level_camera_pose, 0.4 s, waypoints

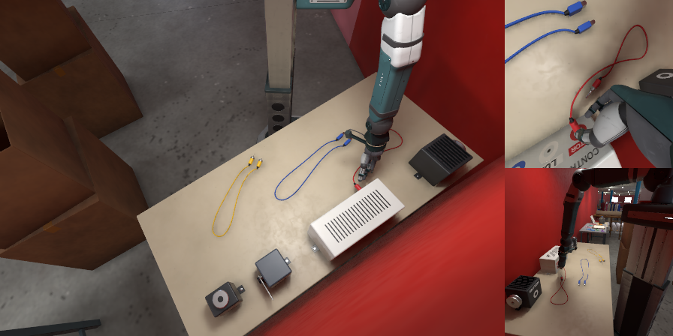R 320 959 405, -30 64 -71, 56 72 41, 16, tips 15 26 124, 15 69 126, 7 44 69. Base. Camera 1844, -9 90 43, 100 10 0
R580740351470564429556572541016t500500500i500500500m500500500 B500500500

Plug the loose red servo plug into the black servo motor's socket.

R580739352469563429557572540016t500499500m500499504
